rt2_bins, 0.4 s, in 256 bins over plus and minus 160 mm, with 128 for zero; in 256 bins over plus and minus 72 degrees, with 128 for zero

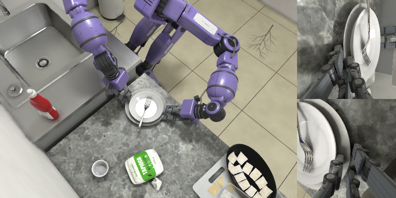R 419 394 29, -17 35 -92, 41 -82 -39, 12. L 314 562 23, 49 -65 -59, 36 -47 81, 2. Camera 660 854 1044, -28 -35 -90, -81 58 3

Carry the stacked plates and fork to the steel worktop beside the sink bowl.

0 128 128 128 128 128 128 255 128 128 128 128 128 128 255
